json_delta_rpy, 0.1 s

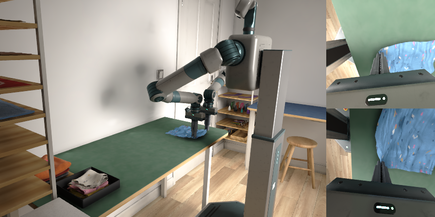R 352 -159 812, 0 1 -100, 100 1 0, 3. L 349 33 811, 0 0 -100, 100 1 0, 2. Base. Camera -464 1469 1396, 58 -78 -24, -80 -61 2

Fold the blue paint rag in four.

{"right": {"position": {"x": -7.0, "y": -0.2, "z": -1.6}, "grip": 0.04}, "left": {"position": {"x": -7.2, "y": -0.5, "z": -1.9}, "grip": 0.03}}
